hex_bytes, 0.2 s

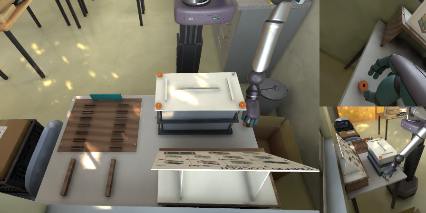R 417 870 501, 0 100 1, -11 1 -99, 33, tips 15 23 124, 24 71 125, 6 70 125, -10 40 66, -22 39 60. Base. Camera 917, -5 82 57, 100 6 0

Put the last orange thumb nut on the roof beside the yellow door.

7F97F4830800800800A92800800800800800800800800800800800800800800800800800800
